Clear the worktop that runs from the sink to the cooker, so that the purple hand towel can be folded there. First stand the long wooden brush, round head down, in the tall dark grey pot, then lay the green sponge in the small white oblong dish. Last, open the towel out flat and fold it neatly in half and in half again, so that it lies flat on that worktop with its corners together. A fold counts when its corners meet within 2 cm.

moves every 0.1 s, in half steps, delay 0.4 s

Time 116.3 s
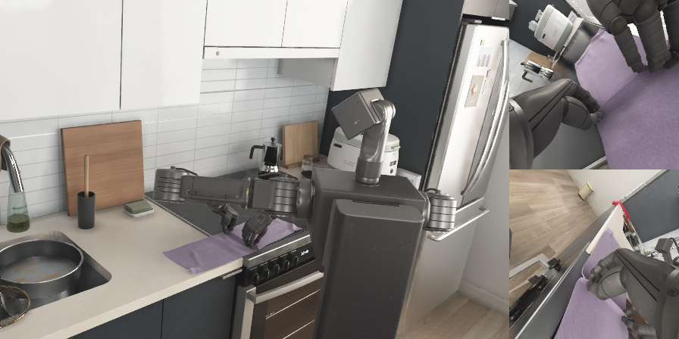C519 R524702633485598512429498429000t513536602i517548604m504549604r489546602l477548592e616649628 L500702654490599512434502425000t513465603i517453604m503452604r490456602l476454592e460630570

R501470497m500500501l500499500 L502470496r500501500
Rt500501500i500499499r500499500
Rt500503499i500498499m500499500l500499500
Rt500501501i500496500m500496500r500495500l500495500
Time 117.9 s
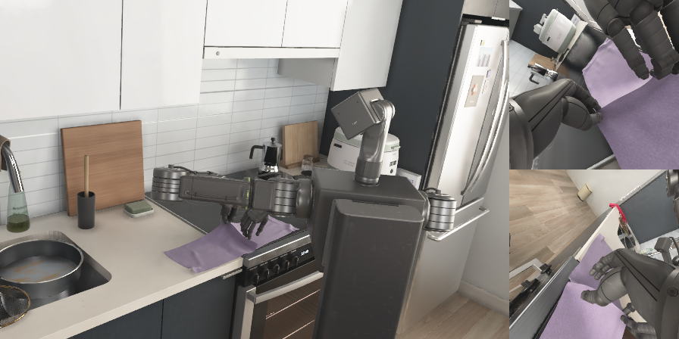C519 R523692632485598512429498429031t513518605i517562606m504562606r489561602l476562592e617644630 L500692653490599512434502425000t513466603i517454605m503453604r490457602l476455592e460628566

R501506497500498500500
R500520500500496500500
R500534500500494500500
R500540500500494500500
R502534499
R502522499
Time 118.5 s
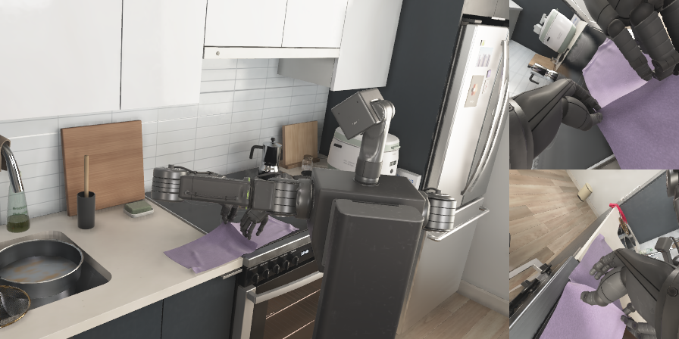C519 R523692632485598512430498429033t513517605i517562605m504562606r489562602l477564592e617644630 L500692653490599512434502425000t513466603i517454605m503453604r490457602l476455592e460628566

hold
hold
Rt500507500i500494500m500494500r500495500l500495500
Rl500490500
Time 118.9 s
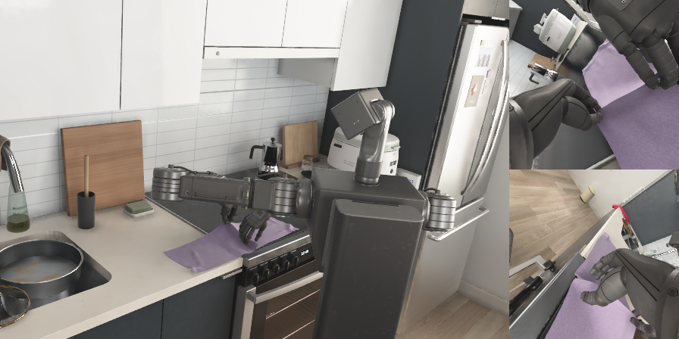C519 R523698633485598511432498427033t513517605i517562605m504562606r489562602l477564592e615648628 L500692653490599512434502425000t513466603i517454605m503453604r490457602l476455592e460628566

Rt500507500i500494500m500494500r500495500
Rt500505500i500494500m500494500r500495500l500495500
Rt500504498i500497499m500498499r500495500l500498500
Rt500509498i500495499m500497499
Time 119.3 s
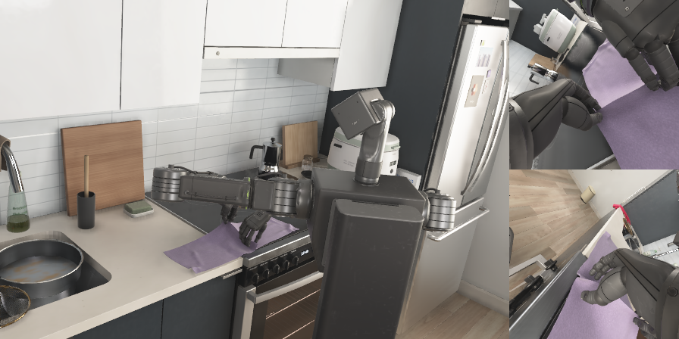C519 R523699633485598511432498427027t513520605i517559606m504559606r489559602l477561592e615648628 L500692653490599512434502425000t513466603i517454605m503453604r490457602l476455592e460628566

Rt500504500i500495500m500495500r500496500l500495500
Ri500497501m500496501r500495500l500495500
Rt500501501i500496500m500496500r500495500l500494500
Rt500504500i500494500m500495500r500495500l500494500
